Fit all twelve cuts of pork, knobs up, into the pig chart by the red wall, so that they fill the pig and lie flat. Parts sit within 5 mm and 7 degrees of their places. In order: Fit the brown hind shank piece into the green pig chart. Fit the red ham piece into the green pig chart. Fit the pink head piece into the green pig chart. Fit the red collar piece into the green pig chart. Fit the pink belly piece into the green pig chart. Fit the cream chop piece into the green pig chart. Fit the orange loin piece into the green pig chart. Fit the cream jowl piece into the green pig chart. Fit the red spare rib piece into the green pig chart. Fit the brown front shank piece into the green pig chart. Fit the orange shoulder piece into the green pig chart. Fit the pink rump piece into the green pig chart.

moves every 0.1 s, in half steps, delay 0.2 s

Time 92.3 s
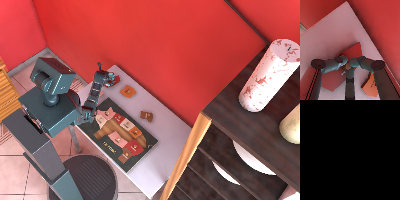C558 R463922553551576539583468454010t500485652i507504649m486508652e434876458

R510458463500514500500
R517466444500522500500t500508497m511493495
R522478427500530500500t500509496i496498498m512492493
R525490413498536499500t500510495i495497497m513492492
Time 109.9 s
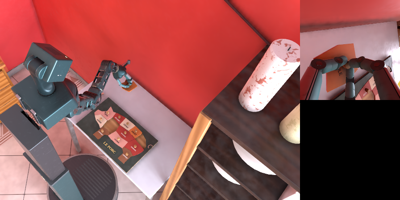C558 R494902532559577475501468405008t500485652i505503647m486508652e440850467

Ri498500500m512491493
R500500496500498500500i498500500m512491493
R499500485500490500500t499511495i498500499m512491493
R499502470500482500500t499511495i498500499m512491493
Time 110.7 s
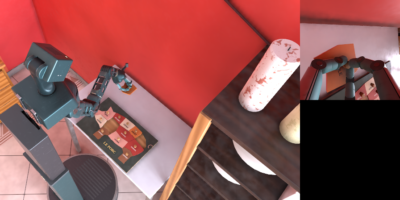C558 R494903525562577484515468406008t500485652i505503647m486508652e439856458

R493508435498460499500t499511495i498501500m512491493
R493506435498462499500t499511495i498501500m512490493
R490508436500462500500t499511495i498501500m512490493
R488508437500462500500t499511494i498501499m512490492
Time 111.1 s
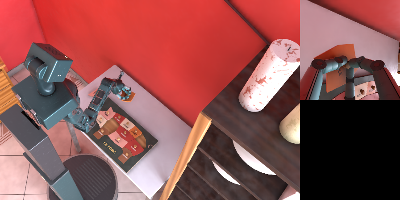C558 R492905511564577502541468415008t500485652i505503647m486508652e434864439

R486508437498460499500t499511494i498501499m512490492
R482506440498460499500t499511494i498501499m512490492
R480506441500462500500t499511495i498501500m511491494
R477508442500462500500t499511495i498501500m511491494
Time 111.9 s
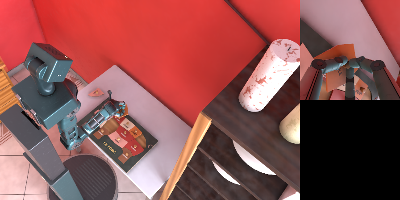C558 R483908486552577537582468452008t500485652i505503648m486508652e419866414

R466506449498460499500t499511495i498502500m510491494
R465508450498462499500t499510495i499502500m510491494
R468508456498466499500t499511495i498502500m511490493
R471512463498470499500t499511495i498502500m512490493
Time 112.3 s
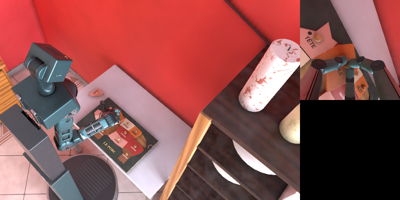C558 R476909475540576551592467477008t500485652i506503648m486508652e411864412

R478518472500478500500t499511495i498502500m512490493
R486524482499486502500t499511495i498502500m511491494
R494526489497492501500t499510495i499502500m510491494
R498522495t499510495i499503500m509491494
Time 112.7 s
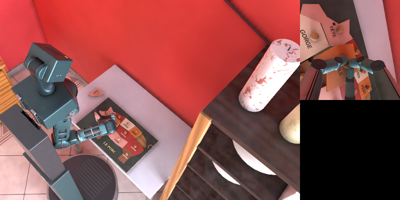C558 R470912468529576558594467495008t500485652i506503648m486508652e407864414

R499512497t499509495i500503500m509491494
Rt499509495i500503501m509491494
R500500500t499510495i499503500m511490493
Rt499511495i497502500m512489492
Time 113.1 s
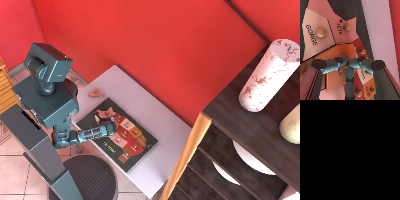C558 R469916467528577558595468498009t500485652i506504648m486508652e407864414

Rt499511495i496501499m512490492
R500502500t499511495i496502499m511490493
R500506500499500497500t499511495i497502499m510490494
R500510500t499511494i497502499m510490493
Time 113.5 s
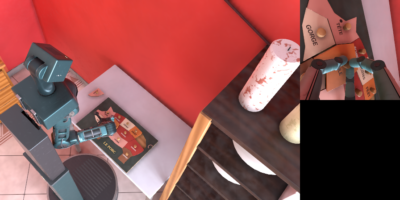C558 R469916467528577558595468498009t500485652i506504648m486508652e407864414

R498514499t499511494i497502499m511490493
R498514499t499511495i497502499m511490493
R500512500t499510495i497502499m511490493
Rt499510495i497502499m510490493
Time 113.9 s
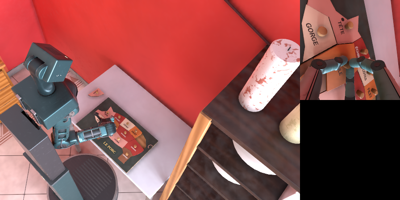C558 R469919467528577558594467498008t500485652i506504648m486508652e406864414

R500502500t499511495i497503500m511490493
Rt499511495i497503500m511490493
Rt499511495i497503500m511490493
Rt499507497i498502500m507493496
R500498500t500502499m502498499
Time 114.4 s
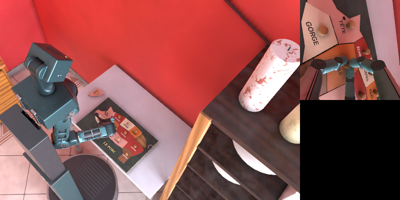C558 R469920467529577557594467498009t500485652i506504648m486508652e406864414

Rt500499500i501500500m499500500
R500496500t500499500i502501500m499501500
R500492500t500498500m499501500
R502482501t500498499i503502500m498501499
R502474507t500493500i508505502m494503500
R505466519500506500500t500488500i515509503m490506500
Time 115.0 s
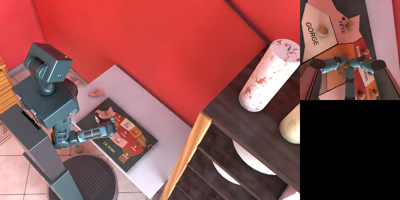C558 R469919467529577557594466498013t500483653i507504648m484509653e406864414

R510468536500514500500t500484500i519511503m486508500
R516476560500522500500t500487500i517510503m488507500
R519488578502528501500t500492500
R519496591502532501500i506504501
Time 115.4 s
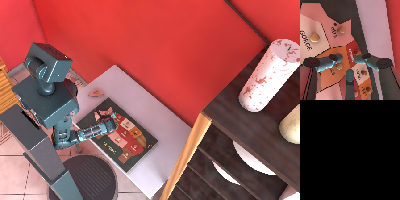C558 R470913471531577556594467493037t500471652i520512651m476514652e408864412

R517498596502534501500
R508500595500536500500
R501500588501538498500
R492500583503538499500
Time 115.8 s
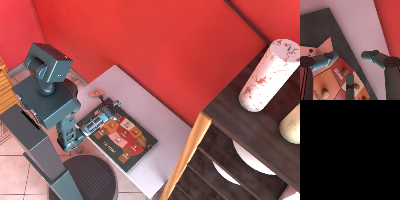C558 R474911489543577547590467472057t500463652i531518652m468519652e417865412

R481500576502536501500
R469500570502536501500
R459500562502536501500
R447500555502536501500
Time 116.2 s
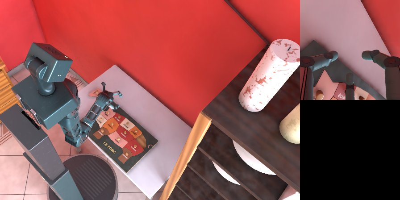C558 R474911505554577536580467451057t500463652i532518652m468519652e426866420

R435500548502536501500
R424500542502538501500
R415500536502538501500
R409500531502538501500
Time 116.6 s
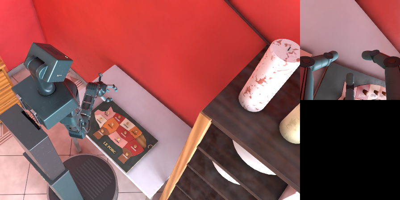C558 R463911519562576519562467429057t500463652i532518652m468519652e427865430

R408502527499536502500
R415504521499532502500
R429502513502526501500
R450502509502518501500
